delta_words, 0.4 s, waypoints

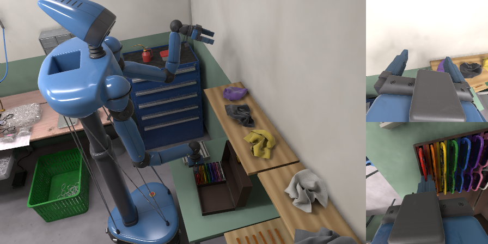R -45 1396 1112, 0 100 0, 99 0 13, 4. L 106 720 1572, 92 37 -9, -9 0 -100, 94. Base. Camera 1463, -6 66 75, 100 9 0

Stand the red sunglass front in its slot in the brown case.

R down 10 open 1 L right 0 B500500500
